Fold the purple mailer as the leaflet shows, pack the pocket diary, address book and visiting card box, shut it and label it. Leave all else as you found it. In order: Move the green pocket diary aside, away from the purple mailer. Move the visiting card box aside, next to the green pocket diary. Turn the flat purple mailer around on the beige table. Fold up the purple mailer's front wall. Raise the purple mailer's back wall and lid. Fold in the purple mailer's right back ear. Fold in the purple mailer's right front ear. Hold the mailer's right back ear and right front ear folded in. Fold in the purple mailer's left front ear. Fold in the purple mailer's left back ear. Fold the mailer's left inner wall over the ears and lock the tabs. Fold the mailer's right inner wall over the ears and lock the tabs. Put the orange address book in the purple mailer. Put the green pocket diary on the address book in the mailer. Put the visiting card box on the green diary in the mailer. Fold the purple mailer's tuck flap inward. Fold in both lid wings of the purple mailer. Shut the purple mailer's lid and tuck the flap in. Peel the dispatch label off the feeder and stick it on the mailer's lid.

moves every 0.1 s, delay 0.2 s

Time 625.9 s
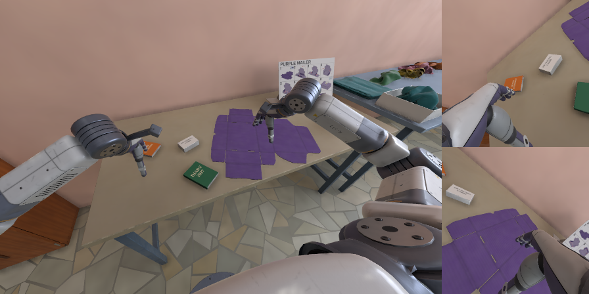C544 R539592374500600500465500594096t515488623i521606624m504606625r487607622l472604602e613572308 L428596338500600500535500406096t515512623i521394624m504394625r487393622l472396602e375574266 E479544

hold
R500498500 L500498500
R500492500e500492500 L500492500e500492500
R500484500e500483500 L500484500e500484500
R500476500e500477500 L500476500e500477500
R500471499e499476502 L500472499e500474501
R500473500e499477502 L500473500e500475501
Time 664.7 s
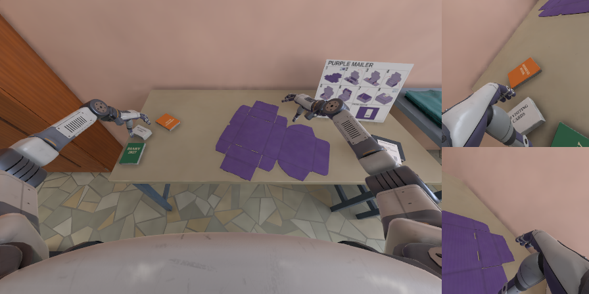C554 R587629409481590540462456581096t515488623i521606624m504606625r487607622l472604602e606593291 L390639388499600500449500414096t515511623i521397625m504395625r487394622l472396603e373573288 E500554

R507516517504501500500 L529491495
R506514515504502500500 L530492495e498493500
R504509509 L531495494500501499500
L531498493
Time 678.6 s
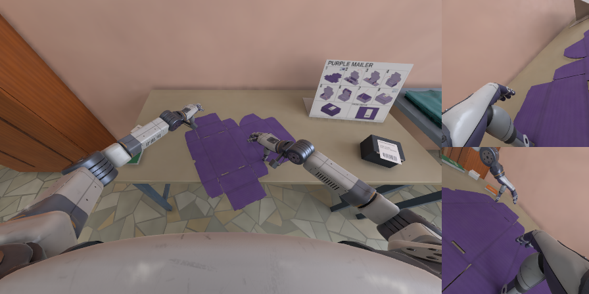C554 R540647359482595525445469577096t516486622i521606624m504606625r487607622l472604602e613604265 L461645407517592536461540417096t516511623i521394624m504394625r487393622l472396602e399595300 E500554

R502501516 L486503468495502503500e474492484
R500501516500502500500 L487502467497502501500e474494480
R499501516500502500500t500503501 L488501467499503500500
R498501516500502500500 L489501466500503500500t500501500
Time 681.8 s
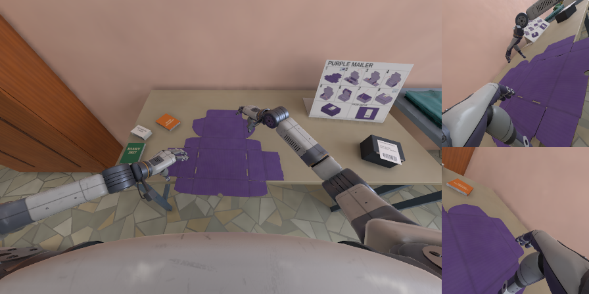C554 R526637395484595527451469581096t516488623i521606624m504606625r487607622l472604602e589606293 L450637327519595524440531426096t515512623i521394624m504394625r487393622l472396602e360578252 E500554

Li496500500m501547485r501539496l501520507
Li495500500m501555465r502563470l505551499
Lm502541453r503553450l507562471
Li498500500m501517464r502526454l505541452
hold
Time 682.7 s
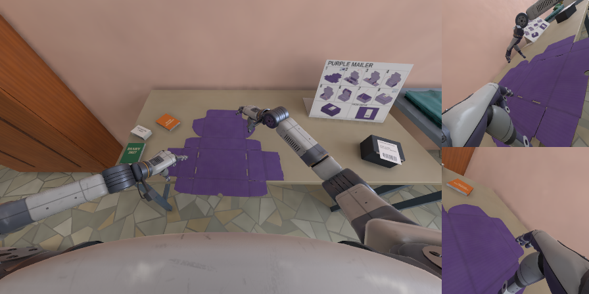C554 R526637395484595527451469581096t516488623i521606624m504606625r487607622l472604602e589606293 L450637327519595524440531426072t515512623i516395624m506456575r490460570l478461561e360578252 E500554

R494502482498490497500 L491503509499509502500t500487501i500513500
R491503476497487496500 L488504512499513503500t500490496i500513489
R490503473497485495500 L486504514498514504500t500488489i500514484
R489503473497484495500 L485504514498514504500t501487483i501510484e499477522
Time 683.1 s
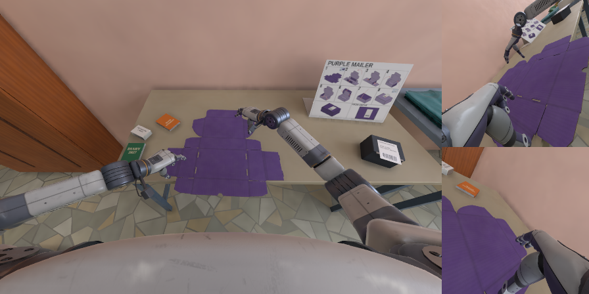C554 R524638390484596524443471577096t516488623i521606624m504606625r487607622l472604602e592604292 L448638329519596521433529431052t515499624i515409625m506456574r490460566l478461560e359573256 E500554

R490503474497485496500 L486503513498514503500t501492488i501503493
R490503473497485496500 L485504514498514503500t500496492i500501497
R489503471496484495500 L486504515498516504500t499499500i500501500m500500499r500500499l501500499
R489503471496483495500 L486504515498517504500t500496499i501505498m500500497r500500498l501500498
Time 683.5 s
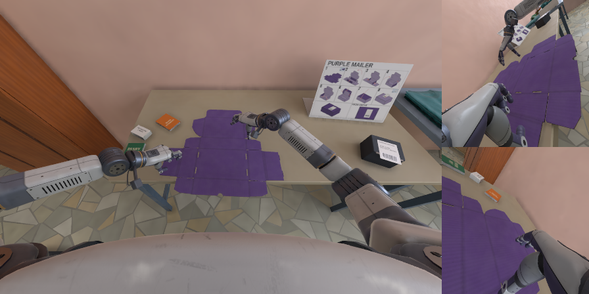C554 R520639379486598517427478565096t516488623i521606624m504606625r487607622l472604602e596602292 L442640334518597515420523444031t516485609i516422608m506456574r490460566l478461560e359566263 E500554

R488503471496482495500 L486503515498517504500t500500499i500499500m500501500r500499500l501500500
R489503471497482495500 L486504514497516503500i500498500m500500501r500500501l500500501
R488503470497483495500 L486504514498516504500r500500501
R489503470496483495500 L486505515498516504500e509506520
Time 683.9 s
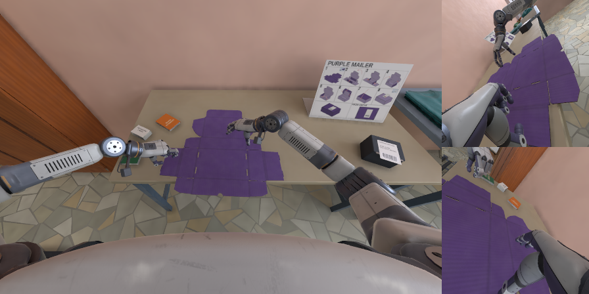C554 R516640367490599510412486546096t516488623i521606624m504606625r487607622l472604602e597601292 L436642340515598509409517463028t516483607i516424607m506457573r490460566l479461559e362569269 E500554

R488503470496483495500 L487504514498515504500
R489503471496483495500 L489504511498512503500
R489503472497485496500 L492502508499509502500
R491502477497487497500
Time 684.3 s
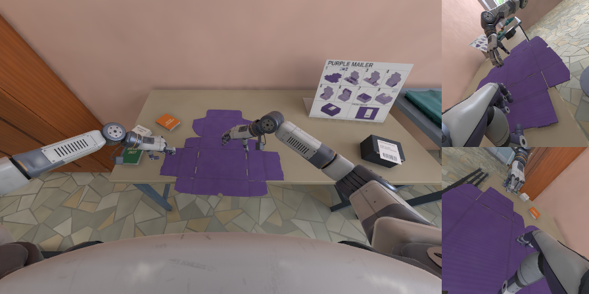C554 R512641355495600504403495525096t516488623i521606624m504606625r487607622l472604602e596600294 L431643345512599503402512482030t516484607i516422607m506456574r490460566l479461560e365571276 E500554

R493502482498491497500 L498500501
R496501491499495498500
hold
hold
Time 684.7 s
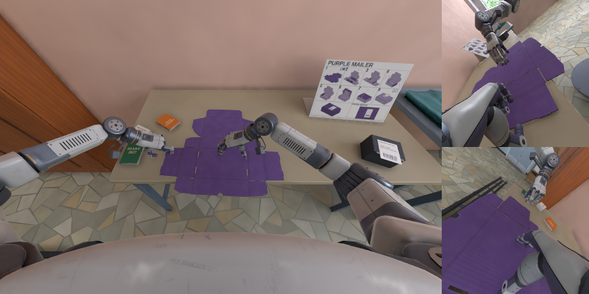C554 R509642346500600500400500509096t516488623i521606624m504606625r487607622l472604602e595600295 L429644347511599502401511488030t516484607i516422607m506456574r490460566l479461560e366572278 E500554

R501501500 L501501500
R501508501 L501506501
R502516502 L501511501
R501520502 L501513501
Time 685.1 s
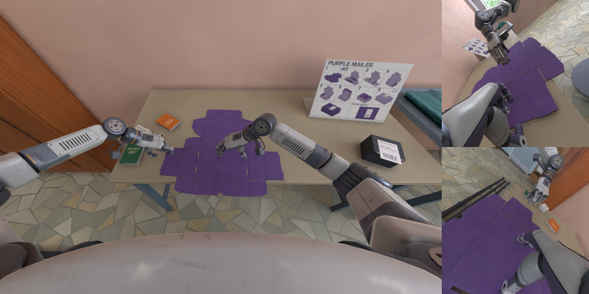C554 R509642346500600500400500509096t516488623i521606624m504606625r487607622l472604602e595600295 L429644347510599502401511488030t516484607i516422607m506456574r490460566l479461560e366572278 E500554

R501518501 L501512501
R500515499 L500507501
R500513500 L500503500
R500509500
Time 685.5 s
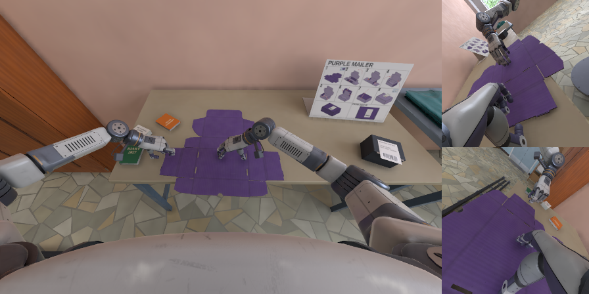C554 R509649347500600500400500509096t516488623i521606624m504606625r487607622l472604602e594602293 L429649347511599502401511488030t516484607i516422607m506456574r490460566l479461560e367574279 E500554

hold
hold
Rt499500500m499501501
hold
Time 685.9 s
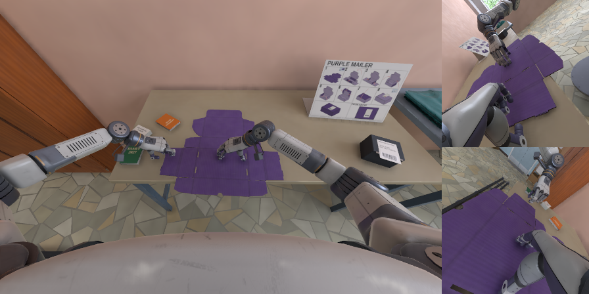C554 R509651347498600501400498509096t516488623i521606624m505605624r487607622l472604602e594603293 L429649347510599502401511488030t516484607i516422607m506456574r490460566l479461560e367574279 E500554

Rt499500500m499502501
hold
L500501502
Rm499503502
L499501502
Rm498503501
Rt500500499
Rt500499499
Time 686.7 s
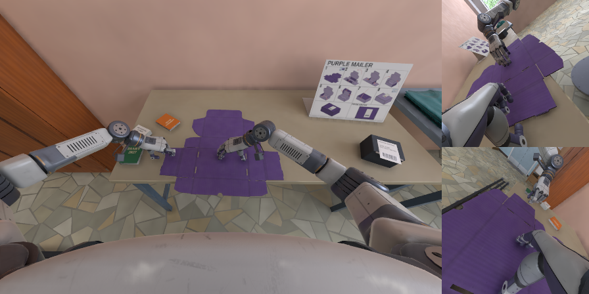C554 R509650347497600501400497509096t515488623i521606624m505605626r487607622l472604602e594603293 L429649348510599502401511488030t516484607i516422607m506456574r490460566l479461560e367575279 E500554

R500509499t500498499 L501505501
R500511499t500499500m498504500 L502514500
R500512499t500500501 L503518499
Rt500501501 L504515500
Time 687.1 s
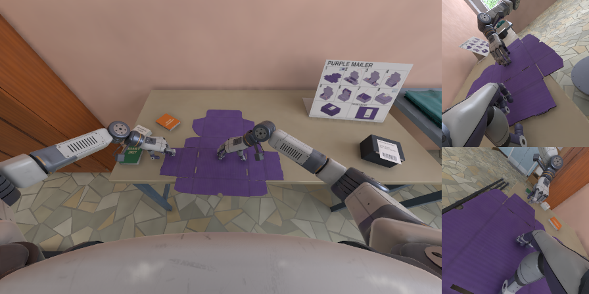C554 R509650347497600501400497509096t515486622i521606624m504605625r487607622l472604602e594603293 L430651348510599502401511488030t516484607i516422607m506456574r490460566l479461560e368576280 E500554

Rt500502501m498504501 L506508501
L508504501
Rt501503501m498505501 L509502501
L508501501499500500500
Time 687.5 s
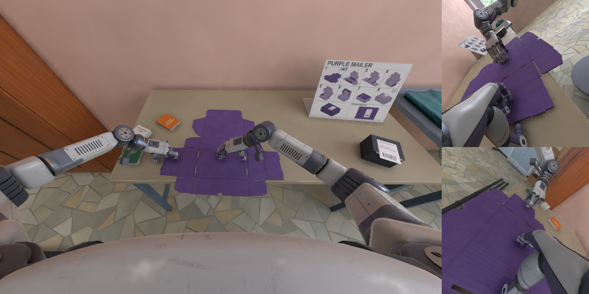C554 R509651348497600502400497509096t514486622i521606624m504606625r487607622l472604602e594603293 L432654347510599502401511488030t516484607i516422607m506456574r490460566l479461560e369578281 E500554

Rt501504501 L505498501
L504493501
L504487501e497491501
Rt501504502 L506482501t501498499
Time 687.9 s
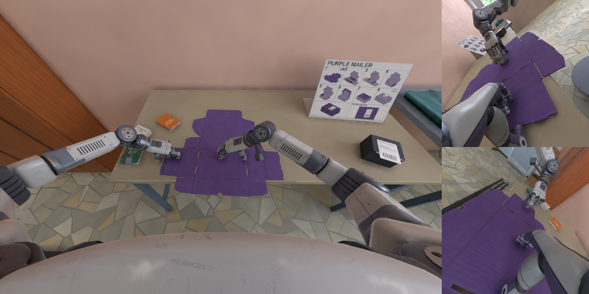C554 R509650347497600502400496509096t515486622i521606624m504605625r487607622l472604602e594603293 L434653347510599502401510487032t515486608i516422607m506456574r490460566l479461560e369577281 E500554

L510478501500500499500
Rt501504502m498506500 L517477501500500498500t501497499
L524478500500500496500
L529481499500500494500t501495498
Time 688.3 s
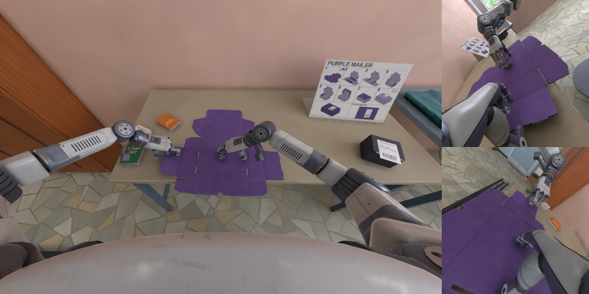C554 R509650348497600502400497509096t515487623i521606624m504605625r487607622l472604602e595603293 L436645347511599502401511487032t516487608i516422607m506456574r490460566l479461560e368573281 E500554

Rt501504501m499507500 L529483499500500493500
Rt501504501m499508500 L524485499500501493500t501494498
L511487500499500494500
L493487501
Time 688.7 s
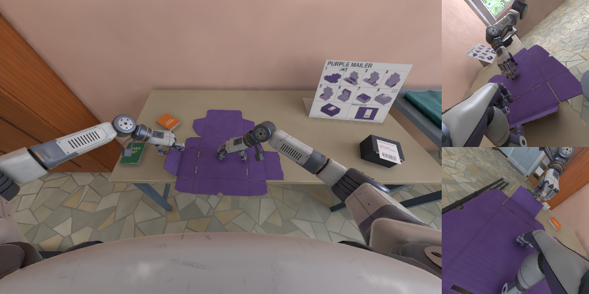C554 R509651348497600502400497509096t515488623i521606624m504606625r487607622l472604602e594603293 L445636347517598503402518488028t516482606i516422607m506456574r490460566l479461560e368573282 E500554

Rt501503501 L485490496500495498500t500502501
Rm499503500 L492497488500490499500t499503501
Rm499501500 L500503481500485499500
Rm500499501 L504505478500484499500e487486477
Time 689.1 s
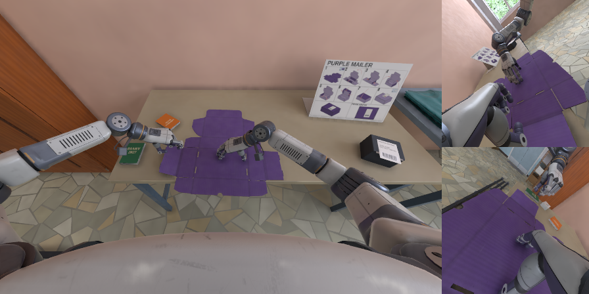C554 R509651348498600501400497509096t515488623i521606624m503612625r487607622l472604602e594603293 L443632344520598504404521482029t516483607i516422607m506456574r490460566l479461560e365570277 E500554

Rm500498501 L505506477500483499500
Rm500497502 L506505478500482499500
Rm500496502 L506506478500483499500
Rt500505501m500495502 L506505480501484499500
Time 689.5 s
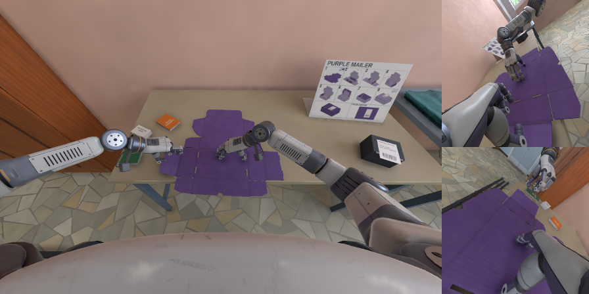C554 R509651348498600501400498509096t516487623i521606624m503612624r487607622l472604602e594603293 L445634335520598509411522460030t516484607i516422607m506456574r490460566l479461560e360566268 E500554

Rm500494502 L507506481501485499500
Rt500506501m500493502 L508506483501486498500
Rt500507502m500492502 L509506485500487498500e499514484
Rt500508502m501491502 L511506485501486498500
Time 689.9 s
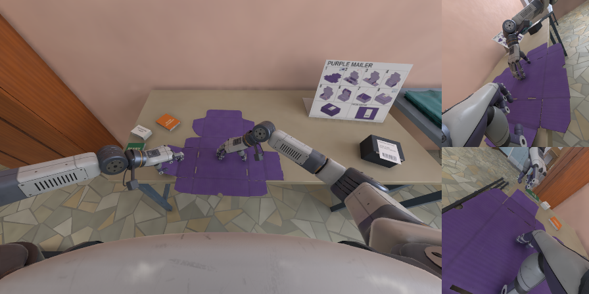C554 R509651347497600501400497509096t515487622i521606624m503611624r487607622l472604602e594603293 L447636327519597515421524443030t516484607i516422607m506456574r490460566l479461560e358564262 E500554

Rt500509502m501490502 L514507484502485499500
Rt500508502 L518508484503484498500
Rt500507502m501489503 L522508485504483498500
Rt500505501m501488503 L525509485504482498500
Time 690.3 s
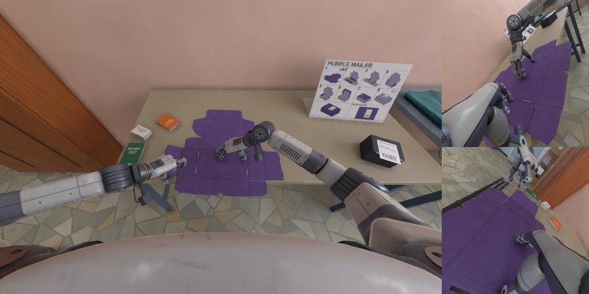C554 R509651348498600501400498509096t515487622i521606624m503611624r487607622l472604602e594603293 L453639321518596520434527430030t516484607i516422607m506456574r490460566l479461560e359574256 E500554

Rm501488503 L527509485505482497500
Rm501487503 L528509485505483497500
Rm501486503 L530509486505484497500
R502511498 L532510487505484498500
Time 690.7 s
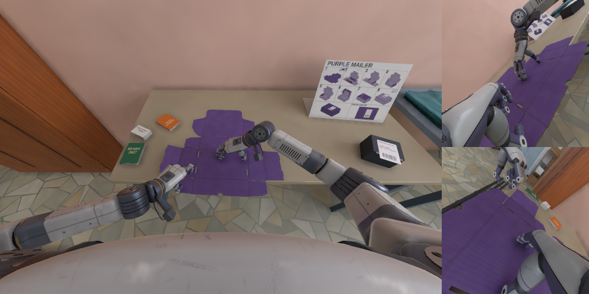C554 R509651348498600501400498509096t515488623i521606624m504610624r487607622l472604602e594603293 L463642314516594530454534418030t516484607i516422607m506456574r490460566l479461560e367593250 E500554

Rm501485503 L533510487506484498500
Rm501485503 L531509488506485498500
Rm501484503 L525507491504488498500
Rm501483503 L517505495503492499500
